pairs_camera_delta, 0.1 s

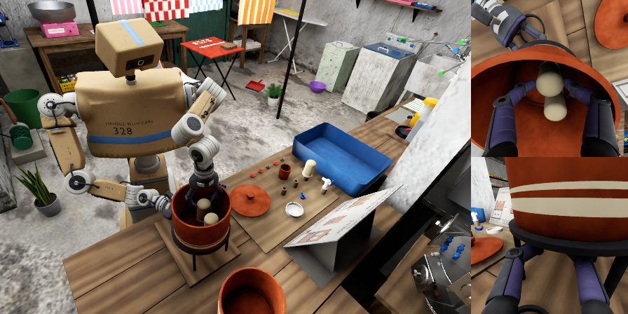R -138 236 936, 90 31 -30, -43 58 -69, 0, tips 0 -5 144, 0 9 146. L -108 157 855, -9 75 65, 94 -15 31, 42, tips 0 30 146, 0 -28 146. Base. Camera 907, 9 -75 -65

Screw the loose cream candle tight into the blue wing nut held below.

R: position x=+0 y=+0 z=+0 rotation rx=-0.1 ry=+0.1 rz=+0.0 thumb thumb_x=+0 thumb_y=+24 thumb_z=-15 index index_x=+0 index_y=-37 index_z=-25 | L: position x=+1 y=-1 z=+1 rotation rx=-2.2 ry=+16.8 rz=+14.0 grip=-16 thumb thumb_x=+0 thumb_y=-17 thumb_z=-5 index index_x=+0 index_y=+26 index_z=-9 | base forward=+0 left=+0 turn_left=+0.0
